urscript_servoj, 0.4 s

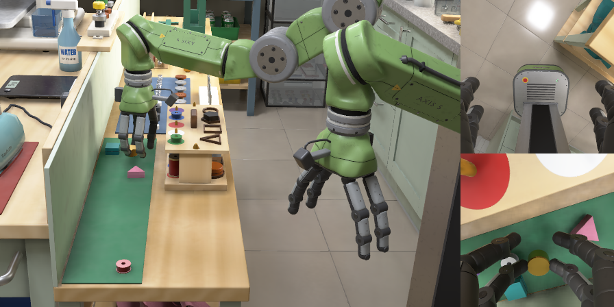R joints 55 17 23 56 140 119 44, 367 -603 44, 0 0 -100, 75 66 0, 35, tips 18 -26 147, 18 25 146, -18 21 148, -18 -19 148. L joints -27 -35 80 67 120 147 -122, 387 38 162, 0 0 -100, 0 -100 0, 126, tips 18 74 147, 18 -74 147, -18 -74 147, -18 74 147. Torso joints 767. Base. Camera 1023 626 636, -55 -74 -40, -81 58 4
servoj([0.9578, 0.3049, 0.4004, 0.9782, 2.4470, 2.0686, 0.7617]) # right
rq_move(184) # right
set_thumb([0.018, -0.026, 0.147]) # right
set_index([0.018, 0.025, 0.146]) # right
set_middle([-0.018, 0.021, 0.148]) # right
set_ring([-0.018, -0.019, 0.148]) # right
servoj([-0.4781, -0.6069, 1.3900, 1.1774, 2.1024, 2.5699, -2.1324]) # left
rq_move(0) # left
set_thumb([0.018, 0.074, 0.147]) # left
set_index([0.018, -0.074, 0.147]) # left
set_middle([-0.018, -0.074, 0.147]) # left
set_ring([-0.018, 0.074, 0.147]) # left
set_torso([0.767])
set_base([0.000, 0.000, 0.0000])

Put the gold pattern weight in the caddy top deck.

servoj([1.0280, 0.1793, 0.6849, 1.0219, 2.2341, 2.4048, 0.2554]) # right
rq_move(183) # right
set_index([0.018, 0.026, 0.147]) # right
set_middle([-0.018, 0.003, 0.142]) # right
set_ring([-0.018, -0.001, 0.141]) # right
servoj([-0.4781, -0.6096, 1.3908, 1.1799, 2.1024, 2.5699, -2.1323]) # left
set_base([0.000, 0.000, 0.0001])
